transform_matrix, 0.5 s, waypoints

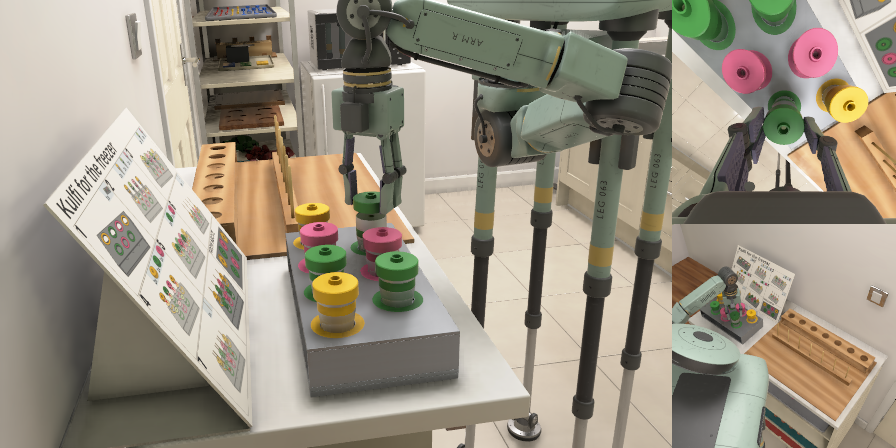R 656 58 1005, 0 0 -100, 30 -96 0, 49. Base. Camera 1230 656 1296, -60 -71 -37, -75 66 -4
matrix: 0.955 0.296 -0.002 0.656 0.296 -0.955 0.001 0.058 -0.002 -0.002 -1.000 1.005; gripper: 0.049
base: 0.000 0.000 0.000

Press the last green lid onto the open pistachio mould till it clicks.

matrix: 0.957 0.288 -0.004 0.656 0.288 -0.957 0.003 0.057 -0.003 -0.004 -1.000 0.976; gripper: 0.040
